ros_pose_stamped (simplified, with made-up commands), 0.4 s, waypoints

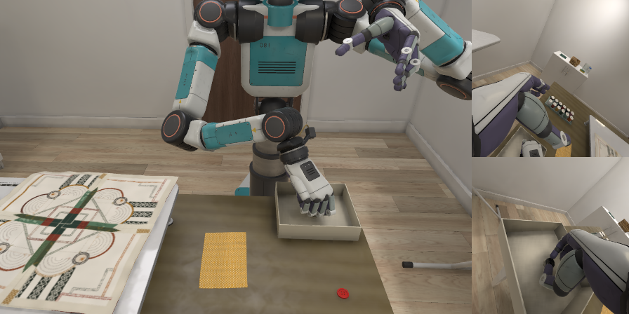R 520 73 748, 0 0 -100, 78 63 0, 0, tips 18 32 104, 18 62 105, 6 33 78, -8 29 70, -17 31 62. L 524 130 1104, 57 -70 -42, -73 -67 13, 93, tips 15 10 122, 21 -103 119, 4 -105 123, -13 -106 119, -28 -101 98. Camera 1101 -67 1273, -84 -5 -54, -6 100 -1
right_pose: {position: {x: 0.5202, y: 0.0731, z: 0.7484}, orientation: {x: 0.432, y: 0.902, z: 0.000, w: 0.001}}
right_gripper: {position: 0.0004}
right_thumb: {thumb_x: 0.0181, thumb_y: 0.0321, thumb_z: 0.1041}
right_index: {index_x: 0.0183, index_y: 0.0619, index_z: 0.1048}
right_middle: {middle_x: 0.0064, middle_y: 0.0330, middle_z: 0.0779}
right_ring: {ring_x: -0.0080, ring_y: 0.0289, ring_z: 0.0700}
right_little: {little_x: -0.0170, little_y: 0.0311, little_z: 0.0621}
left_pose: {position: {x: 0.5244, y: 0.1302, z: 1.1037}, orientation: {x: 0.785, y: -0.305, z: 0.469, w: 0.267}}
left_gripper: {position: 0.0931}
left_thumb: {thumb_x: 0.0150, thumb_y: 0.0097, thumb_z: 0.1220}
left_index: {index_x: 0.0212, index_y: -0.1034, index_z: 0.1191}
left_middle: {middle_x: 0.0040, middle_y: -0.1049, middle_z: 0.1229}
left_ring: {ring_x: -0.0126, ring_y: -0.1056, ring_z: 0.1194}
left_little: {little_x: -0.0284, little_y: -0.1015, little_z: 0.0984}

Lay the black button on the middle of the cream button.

right_pose: {position: {x: 0.5206, y: 0.0722, z: 0.7449}, orientation: {x: 0.432, y: 0.902, z: 0.000, w: 0.001}}
right_gripper: {position: 0.0000}
right_thumb: {thumb_x: 0.0177, thumb_y: 0.0329, thumb_z: 0.1025}
right_index: {index_x: 0.0193, index_y: 0.0579, index_z: 0.1018}
right_middle: {middle_x: 0.0063, middle_y: 0.0330, middle_z: 0.0777}
right_ring: {ring_x: -0.0080, ring_y: 0.0299, ring_z: 0.0680}
right_little: {little_x: -0.0165, little_y: 0.0313, little_z: 0.0634}
left_pose: {position: {x: 0.5246, y: 0.1304, z: 1.1036}, orientation: {x: 0.785, y: -0.305, z: 0.469, w: 0.266}}
